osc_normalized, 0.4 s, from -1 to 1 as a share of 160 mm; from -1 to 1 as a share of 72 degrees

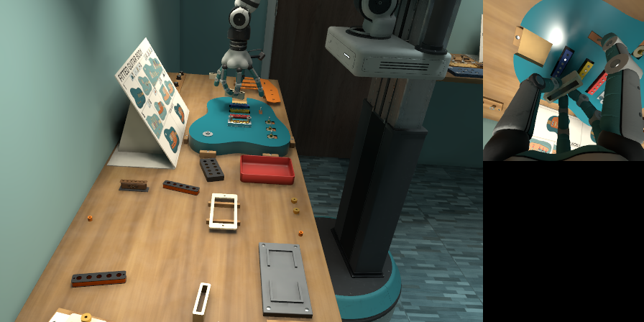R 477 -66 108, 0 0 -100, 50 86 0, 17, tips 0 -17 146, 89 -29 145, 9 13 146, -10 13 146, -90 -29 145. Base. Camera 615 1317 600, -11 -87 -49, -99 9 7

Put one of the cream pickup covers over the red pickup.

[-0.070, 0.469, -0.059, -0.002, 0.000, 0.289, 0.97, 0.000, 0.000, 0.000, 0.000, 0.000, 0.000, 0.000, 0.000, 0.000, 0.000, 0.000, 0.000, 0.000, 0.000, 0.000, 0.000, 0.000, 0.000]
